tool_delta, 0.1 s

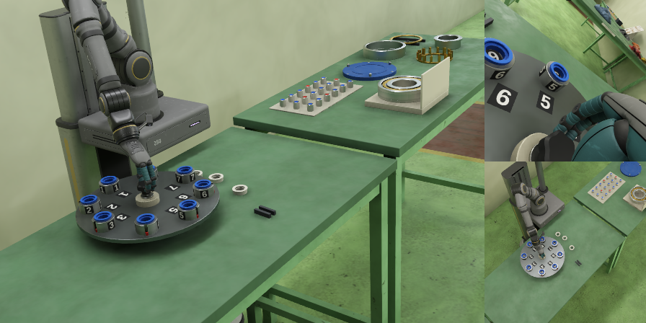R -298 685 1442, 0 100 1, 47 1 -88, 33, tips 10 14 105, 20 58 106, 6 60 104. Base. Camera 783, -4 41 91, 100 9 0

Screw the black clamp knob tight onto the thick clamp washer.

R498500501499500530485t504523495i498488497m500490497
